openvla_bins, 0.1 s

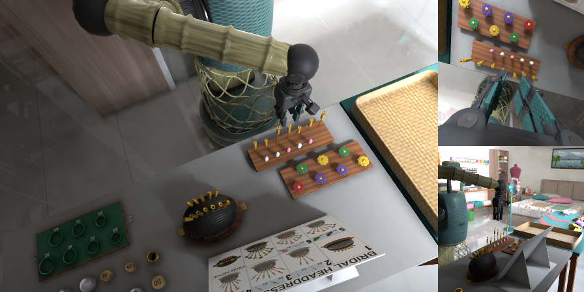R 204 -93 862, 11 40 91, -93 36 -5, 28. Base. Camera 1001, -13 -42 -90

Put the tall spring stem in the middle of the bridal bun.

128 133 133 128 128 128 64 128 128 128
